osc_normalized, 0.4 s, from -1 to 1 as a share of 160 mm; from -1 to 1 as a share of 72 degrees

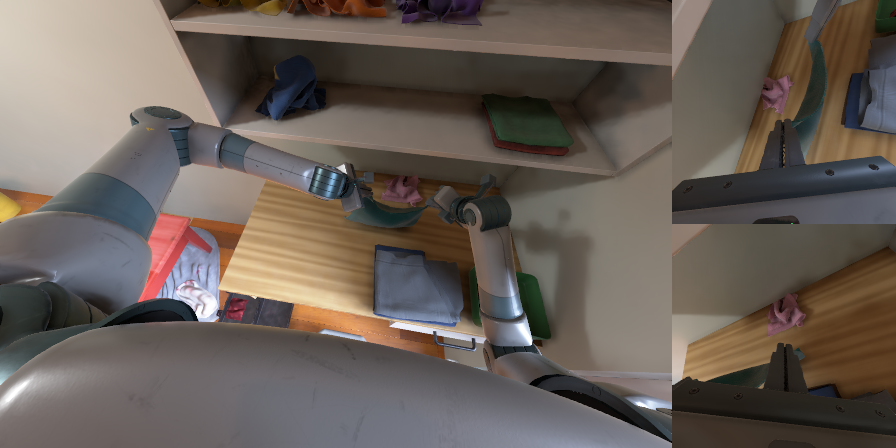R 624 -221 1047, 66 16 -74, -31 -83 -46, 2. L 618 -10 1063, 56 -42 -71, -82 -40 -41, 3. Base. Head 10 58. Camera 124 12 1642, 52 9 -85, 17 -98 0

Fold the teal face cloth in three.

[-0.071, 0.319, 0.298, 0.116, 0.001, -0.127, 0.98, -0.029, 0.340, 0.240, 0.056, -0.060, -0.048, 0.98, 0.000, 0.000, 0.000, 0.000, 0.000]
